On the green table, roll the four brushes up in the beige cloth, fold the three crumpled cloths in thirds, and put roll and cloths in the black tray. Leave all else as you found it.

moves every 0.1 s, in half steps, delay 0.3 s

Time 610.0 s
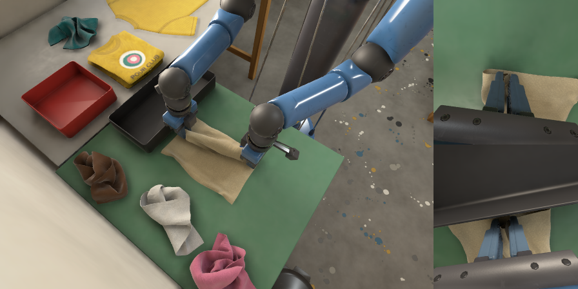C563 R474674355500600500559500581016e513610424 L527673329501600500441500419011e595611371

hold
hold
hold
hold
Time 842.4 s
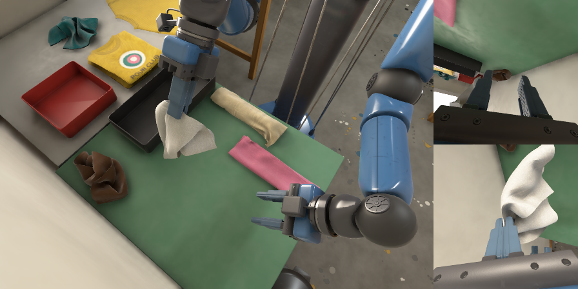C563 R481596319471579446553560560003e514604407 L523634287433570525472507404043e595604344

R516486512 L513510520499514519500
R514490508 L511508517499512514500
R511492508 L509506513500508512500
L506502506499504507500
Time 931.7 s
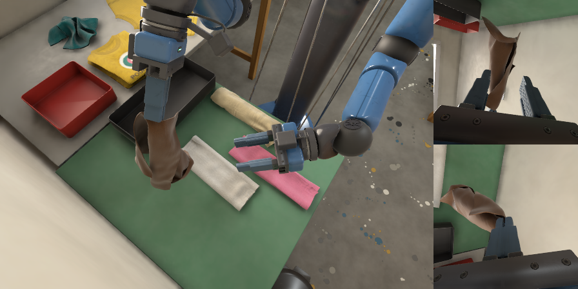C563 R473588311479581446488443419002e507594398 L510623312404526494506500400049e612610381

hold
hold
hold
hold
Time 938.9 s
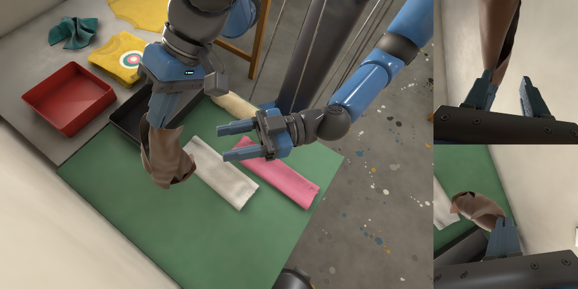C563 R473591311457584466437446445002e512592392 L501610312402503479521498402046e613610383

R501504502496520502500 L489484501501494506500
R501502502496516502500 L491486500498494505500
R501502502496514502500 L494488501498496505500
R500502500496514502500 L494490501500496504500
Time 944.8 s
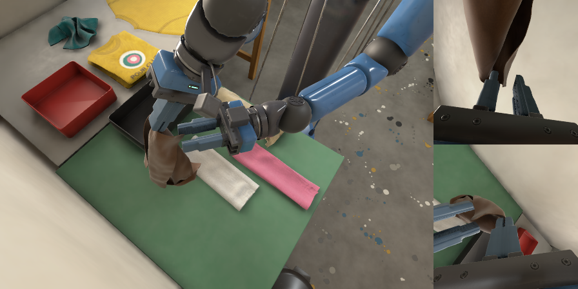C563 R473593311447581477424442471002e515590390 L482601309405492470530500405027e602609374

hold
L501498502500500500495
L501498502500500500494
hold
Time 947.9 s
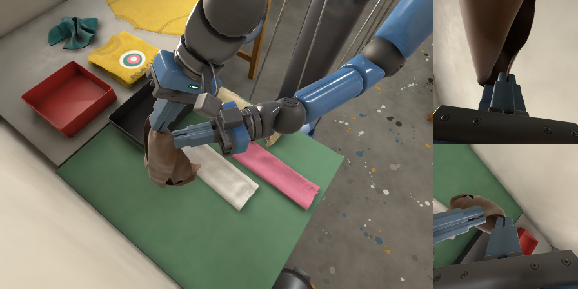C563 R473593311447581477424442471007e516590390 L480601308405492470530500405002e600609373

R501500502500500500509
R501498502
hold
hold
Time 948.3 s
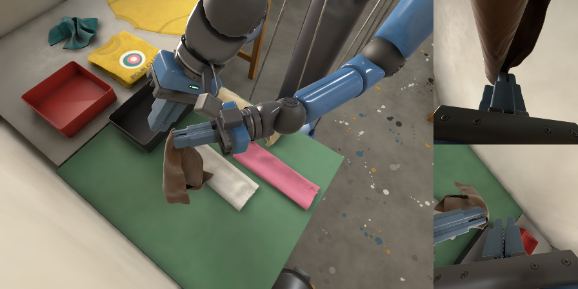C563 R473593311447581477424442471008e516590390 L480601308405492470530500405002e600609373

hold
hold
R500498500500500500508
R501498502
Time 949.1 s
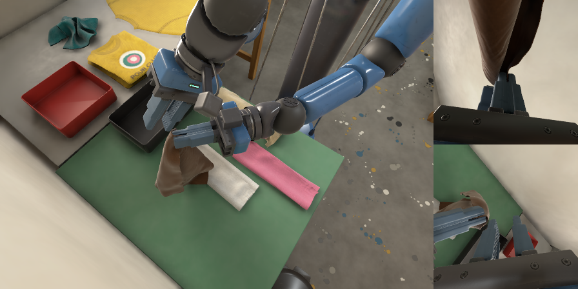C563 R473592312447582477424442471032e516590390 L480601308405492470530500405002e600609373

R490480524
R495490512
hold
hold
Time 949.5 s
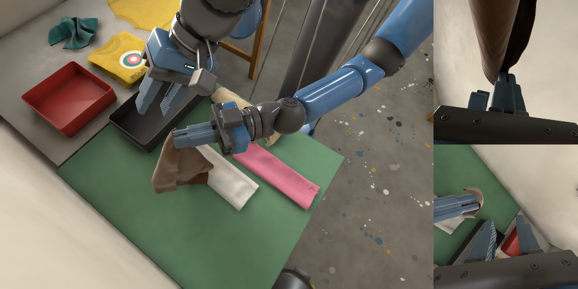C563 R471587317447582477424442471035e514591391 L480601309405492470530500405002e600609373

hold
hold
hold
hold
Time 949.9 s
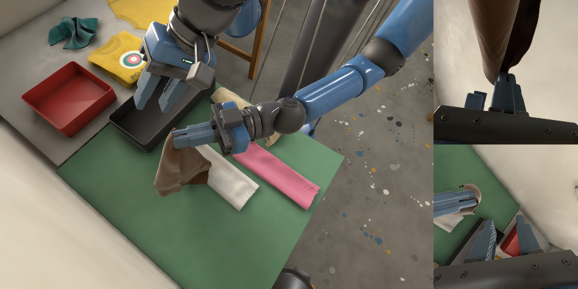C563 R471587318447582477424442471035e514591391 L480601308405492470530500405002e600609373

hold
hold
hold
hold
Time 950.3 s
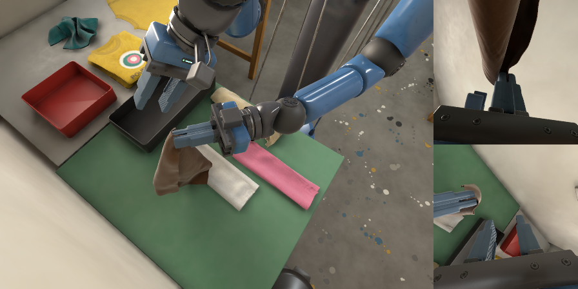C563 R471587318447582477424442471035e514591391 L480601308405492470530500405002e600609373

R493506508497498495500 L504496498500502496500
R485514518494496489503 L509494495501502490500
R478520526492494486500 L511492494502502487500
R475522530491490484505 L514492492501500486500
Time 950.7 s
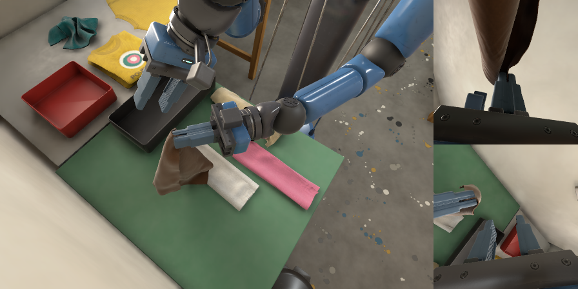C563 R471587318447582477424442471035e514591391 L480601308405493470530500405002e600609373

R474526532490490482500 L515492490501500481500
R475530534489490481507 L515492490501500481500
R474532532489488479500 L517490489503498480500
R476532531487486480500 L518488490502498478500
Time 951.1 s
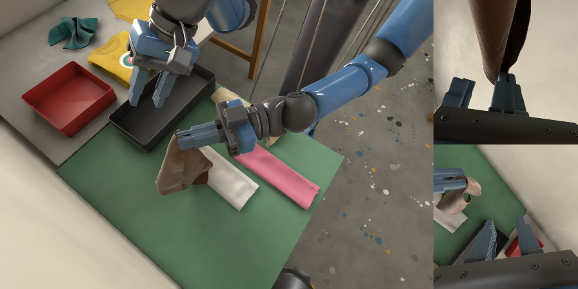C563 R466592323458585469419449470040e510594397 L482599307404503471529498404002e601609373

R480532529487486480500 L516488491502498478500
R485532526487488480503 L514490492503496480500
R491532521487490480500 L511488494502496483500
R496530514486490483500 L509488495502496483500
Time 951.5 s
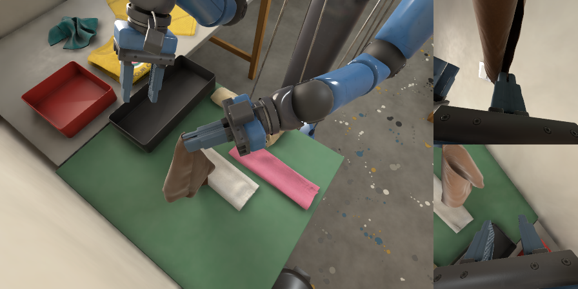C563 R460599330475587458415459466042e505599407 L486597304406519470529495405002e600609372

R503530510486488483500 L509490495502496483500
R507532508486488483500 L509490495503496485500
R508534507485488481500 L508488498505496484500
R507534505485488481503 L506488499504498482500
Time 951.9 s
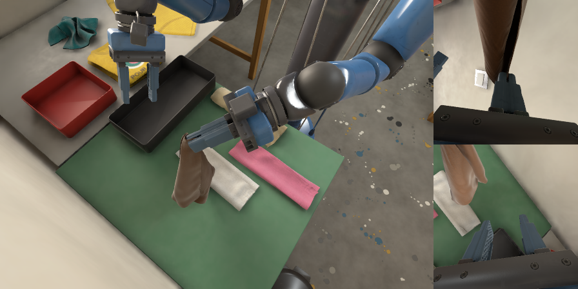C563 R459606334492585447413468462045e503602416 L489595303411532468531493405002e597608369

R507534505483488482500 L506486499504498482500
R510536506482488480500 L506488499506496481500
R510538506482486480500 L506488499506494481500
R509536504481486483500 L508486498506494481500
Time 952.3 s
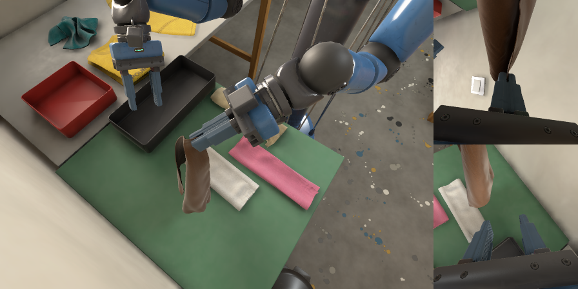C563 R460613335509578438413476457045e504604423 L490593302417544467533491406002e593607366

R511536503481488483500 L509486500507494483500
R511534503481488483500 L507488501505494484500
R511534503482488485500 L504488500504494482500
R511532503482490485500 L504488500505492484500
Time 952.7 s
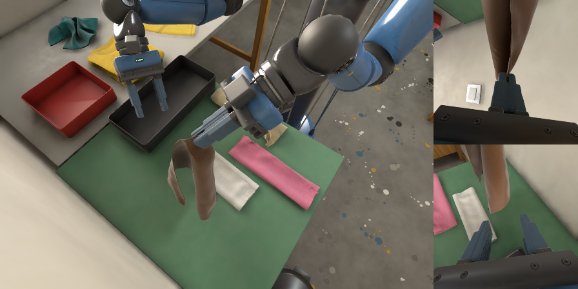C563 R463622337526566430414482452048e505606428 L492590302425557466535491407002e587604362

R511530503483492486500 L504490500505492484500
R508526502484492488503 L504490500504494486500
R508524502485492490500 L504490500503494489500
R507520501488494491500 L503492501503494489500
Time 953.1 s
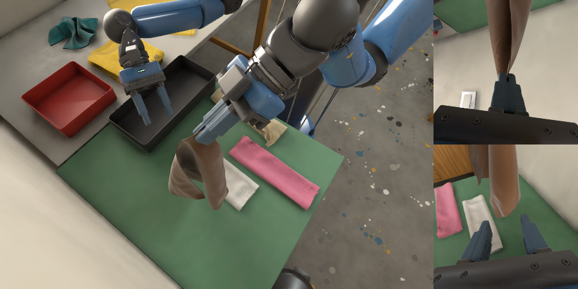C563 R465629337540552424417486447048e505606430 L493588302435567464539489409002e581601359

R507514501492496493500 L503494501502496492500
R504510500494496497500 L503496501502496495500
R503506501496498497500
hold
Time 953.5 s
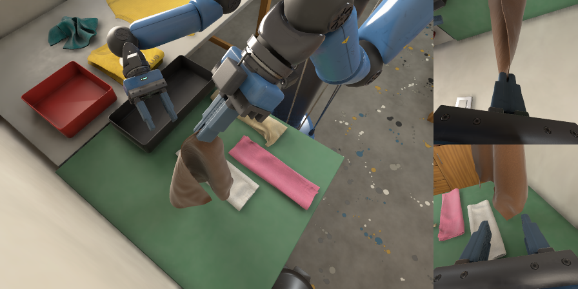C563 R467634337547540422418487444051e504606430 L494586302443573464542488410002e575598356

hold
hold
hold
hold
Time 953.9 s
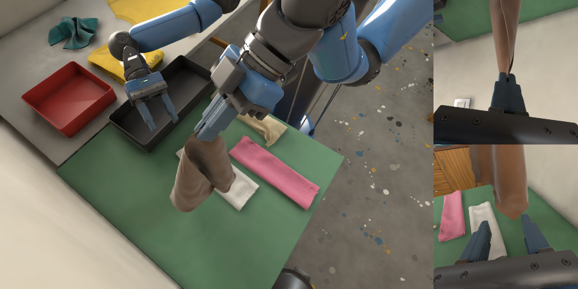C563 R467635337549538421419487443051e503606430 L494585302444575463543488411002e574597356

hold
hold
hold
hold
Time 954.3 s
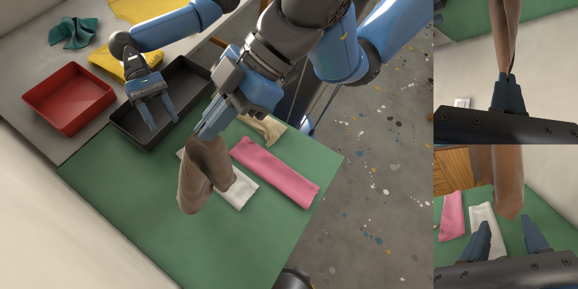C563 R467635337549538421419487443051e503606430 L494585302444574463543488410002e574598356

hold
hold
hold
hold
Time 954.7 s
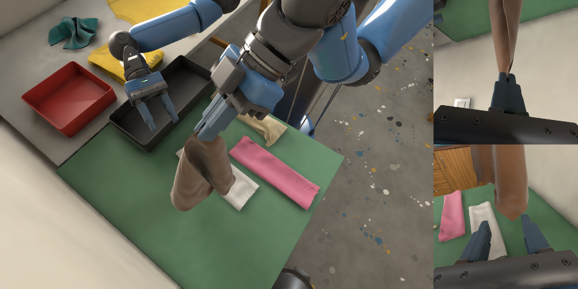C563 R467635337549538421419487443051e503606430 L494585302444574463543488410002e574598356

hold
hold
hold
hold
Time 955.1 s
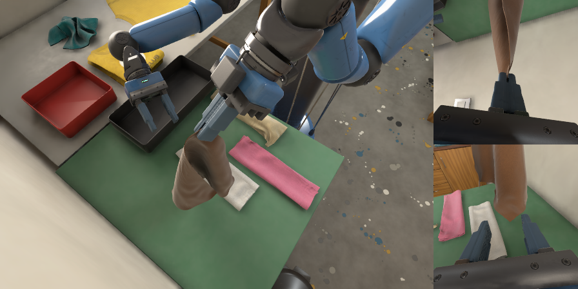C563 R467635337549538421419487443051e503606430 L494585302444574463543488410002e574598356

hold
hold
hold
hold
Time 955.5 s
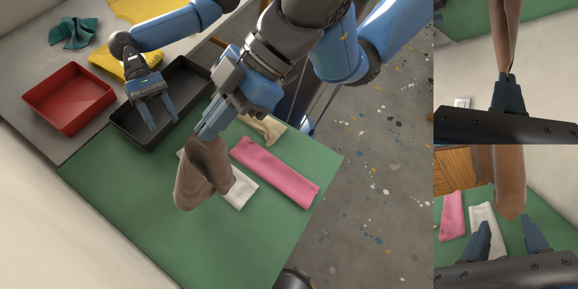C563 R467635337549538421419487443051e503606430 L494585302444574463543488410002e574598356

hold
hold
hold
hold
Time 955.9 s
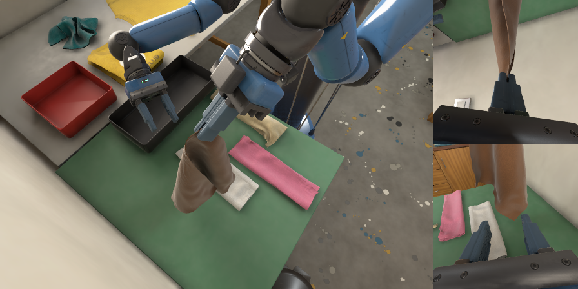C563 R467635337549538421419487443051e503606430 L494585302444574463543488410002e574598356

hold
hold
hold
hold
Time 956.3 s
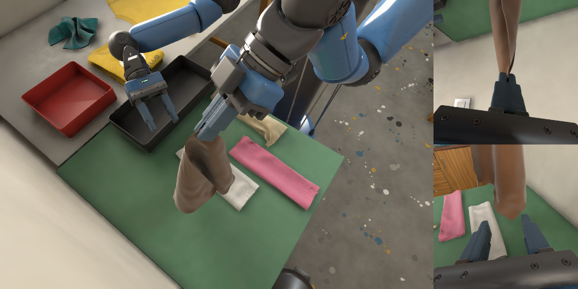C563 R467635337549538421419487443051e503606430 L494585302444574463543488410002e574598356

hold
hold
hold
hold
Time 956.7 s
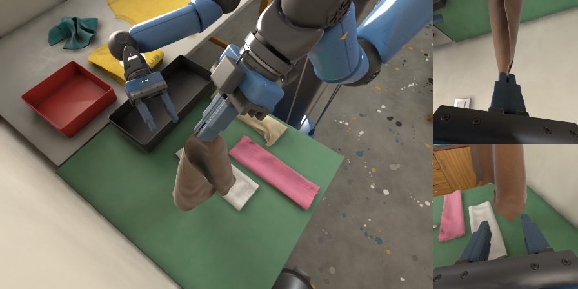C563 R467635337549538421419487443051e503606430 L494585302444574463543488410002e574598356

hold
hold
hold
hold
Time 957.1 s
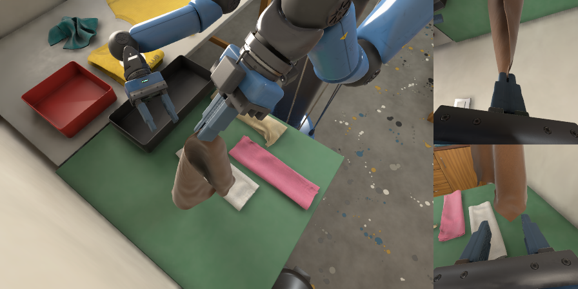C563 R467635337549538421419487443051e503606430 L494585302444574463543488410002e574598356

hold
hold
hold
hold
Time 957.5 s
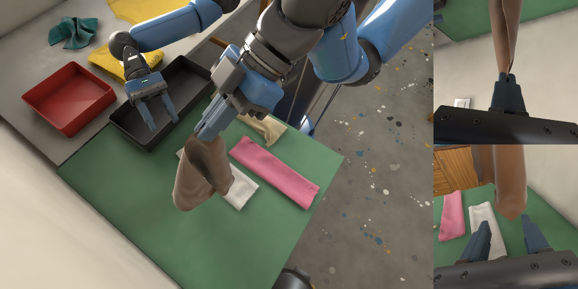C563 R467635337549538421419487443051e503606430 L494585302444574463543488410002e574598356

hold
hold
hold
hold
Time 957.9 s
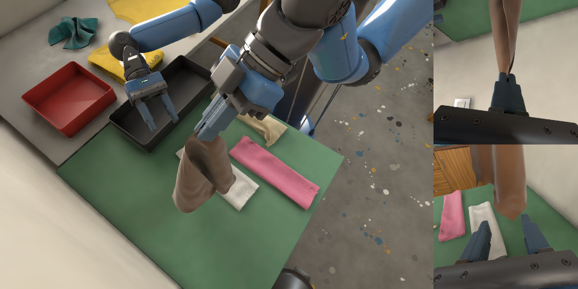C563 R467635337549538421419487443051e503606430 L494585302444574463543488410002e574598356

R504498498500500500497
R516498491
R532498483499498498500
R545496478
R555492472498500496495
R562492468496500497500
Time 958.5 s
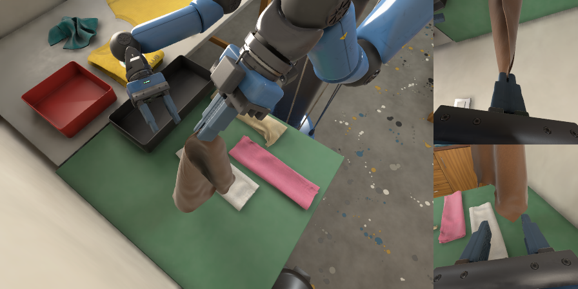C563 R470635335549538422419487443048e505606430 L494585302444574463543488411002e574598356

R568492465496498497497
R568492465498498496500
R566492466498498496500
R561494469
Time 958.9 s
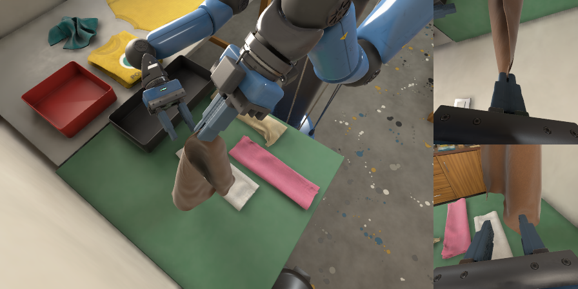C563 R482634329550536421419487442040e509607431 L494585302444574463543488411002e574598356

R554494473498500496496
R541496480498500496500
R529496486
R514496492
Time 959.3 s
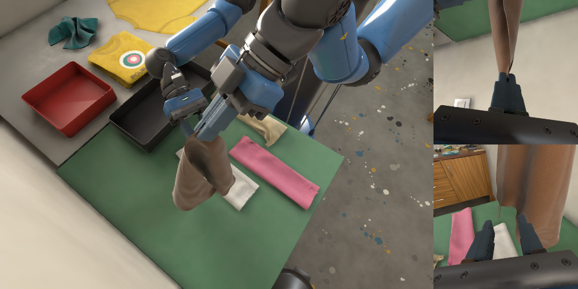C563 R496632322552534422420488442036e514608431 L494585302444574463543488411002e574598356

hold
R500500500
hold
R502500499
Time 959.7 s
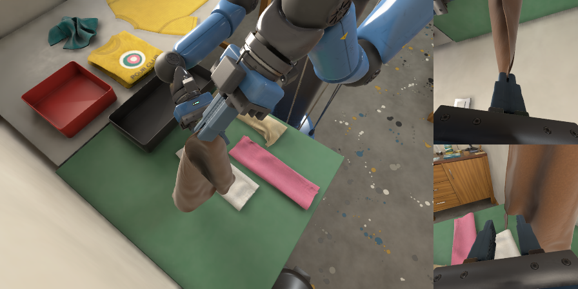C563 R501632319552533421419489442036e516608431 L494585302444574463543488410002e574598356

R505504493
R510508485
R513510482
R513510482498500501497
R512508480
R513508482
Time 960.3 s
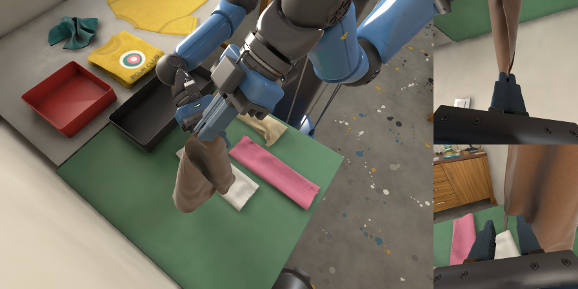C563 R502633318552533421419489442036e515608430 L494585302444574463543488411002e574598356

R513508482
R512510484
R506506490
R503502496
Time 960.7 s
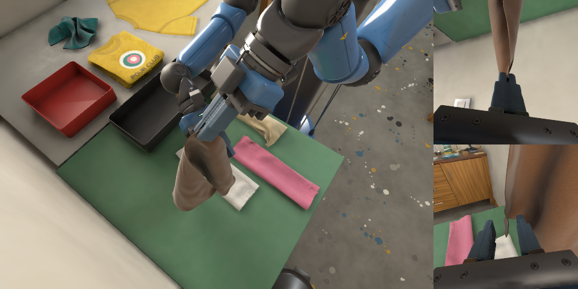C563 R505635313552532421419488442036e515608428 L494585302444574463543488411002e574598356

hold
R500498500499500498495
hold
R500498500500500500496
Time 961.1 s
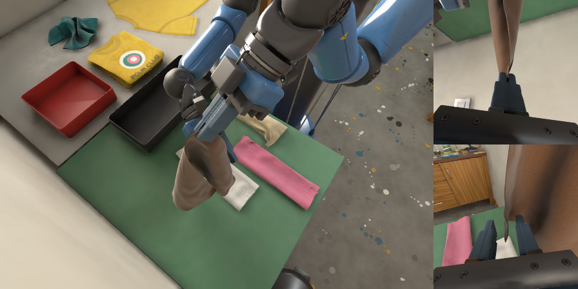C563 R507637311552532421419488442033e515607426 L494585302444574463543488410002e574598356

hold
R501500502500500500495
hold
R500500500500500500497
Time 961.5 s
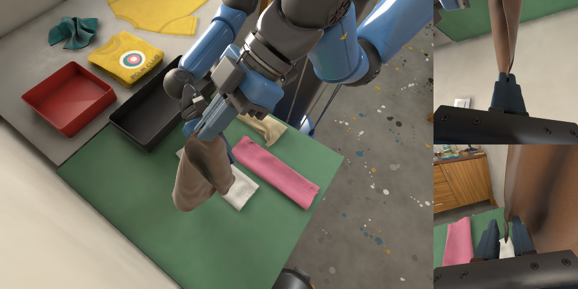C563 R507636311552532421419488442024e514607426 L494585302444574463543488410002e574598356

R500498500500500500495
R500498500500500500495
R500500500500500500495
hold
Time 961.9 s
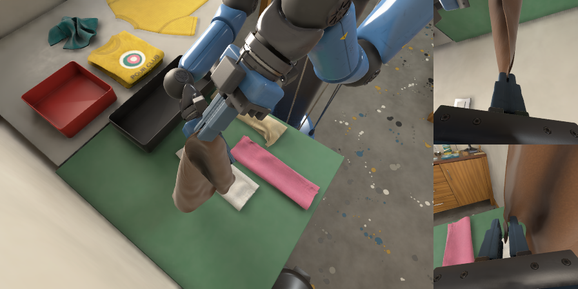C563 R507636311552532421419489442016e515607426 L494585302444574463543488410002e574598356

hold
hold
R501500502500500500497
hold
R500498500500500500497
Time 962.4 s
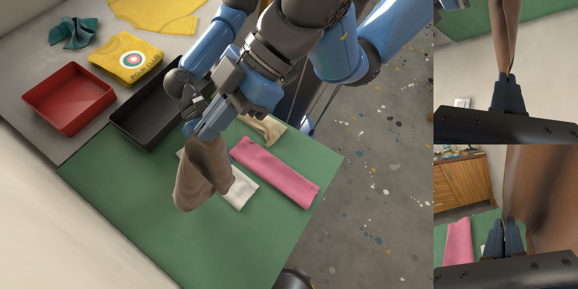C563 R507636311552532421419489442008e514607426 L494585302444574463543488410002e574598356

R500498500
hold
R500500500500500500504
hold
